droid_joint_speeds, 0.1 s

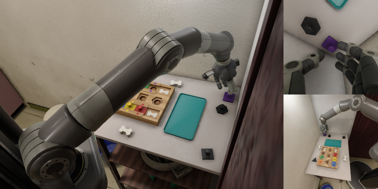R joints -12 67 17 57 -46 54 -57, 810 227 85, 26 -5 -96, 19 98 0, 28, tips 0 -28 174, 30 24 177, 0 24 177, -30 24 177. Torso joints 882. Base. Camera 234 -392 914, 16 67 -72, 93 -36 -12

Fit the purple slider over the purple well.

[-0.05, 0.20, -0.06, -0.24, 0.01, 0.03, 0.13, 0.81, 0.000, 0.016, 0.000, 0.000, 0.000, 0.000, 0.000, 0.000, 0.000, 0.000, 0.000, 0.000, 0.001, 0.000, 0.000, 0.00]
